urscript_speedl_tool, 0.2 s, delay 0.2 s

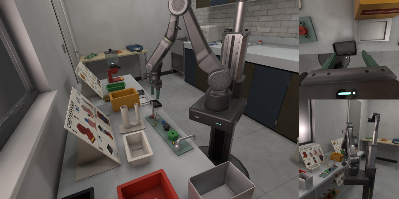R -7 490 1021, -11 99 -4, -39 0 92, 79. Base. Camera 564, -4 45 89, 100 9 0

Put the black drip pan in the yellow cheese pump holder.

speedl(in_tool([-0.005, -0.007, 0.024, 0.00, 0.00, 0.00]), a=5)
rq_move(1)
set_base([0.000, 0.000, 0.00])
